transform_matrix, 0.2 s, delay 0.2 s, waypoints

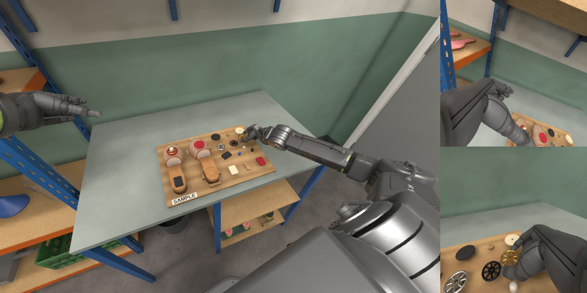R 555 -388 45, 48 51 -72, 73 -68 0, 19, tips 13 17 105, 13 61 106, 5 37 58, -8 34 52, -18 33 47. L 515 52 359, 19 -81 -55, -92 -34 18, 81, tips 13 10 103, 18 -89 104, 3 -89 105, -11 -90 102, -24 -88 86. Camera 123 -40 562, 60 -33 -73, -48 -88 0
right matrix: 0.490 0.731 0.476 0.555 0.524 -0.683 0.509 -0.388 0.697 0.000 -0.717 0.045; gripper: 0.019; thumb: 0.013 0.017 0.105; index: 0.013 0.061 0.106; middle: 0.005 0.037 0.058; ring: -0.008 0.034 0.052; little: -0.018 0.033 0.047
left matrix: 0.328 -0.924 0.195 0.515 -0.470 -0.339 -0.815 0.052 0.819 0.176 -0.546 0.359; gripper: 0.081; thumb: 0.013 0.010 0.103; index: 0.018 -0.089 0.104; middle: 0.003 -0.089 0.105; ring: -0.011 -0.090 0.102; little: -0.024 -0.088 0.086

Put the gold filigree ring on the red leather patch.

right matrix: 0.489 0.736 0.469 0.554 0.530 -0.677 0.510 -0.285 0.693 -0.001 -0.721 0.085; gripper: 0.005; thumb: 0.014 0.023 0.104; index: 0.014 0.054 0.105; middle: 0.005 0.036 0.059
left matrix: 0.329 -0.924 0.196 0.515 -0.469 -0.339 -0.816 0.053 0.820 0.176 -0.545 0.359
